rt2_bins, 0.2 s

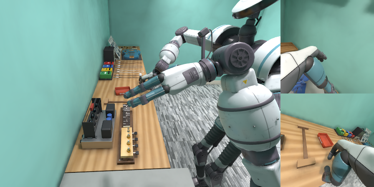R 458 -460 92, -1 0 -100, 67 -74 -1, 14, tips 24 34 133, 26 83 135, 9 54 93. L 659 298 507, 60 -57 -56, -71 -70 -5, 119, tips 21 14 152, 30 -130 154, 6 -130 154. Base. Camera 764 724 738, -18 -85 -49, -98 19 3

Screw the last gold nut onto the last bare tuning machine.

0 117 105 107 128 128 119 224 128 128 128 128 128 128 128 128 128 128 128 128 128 128 128 0 128 128 128 128 128 128 128 128 128 128 128 128
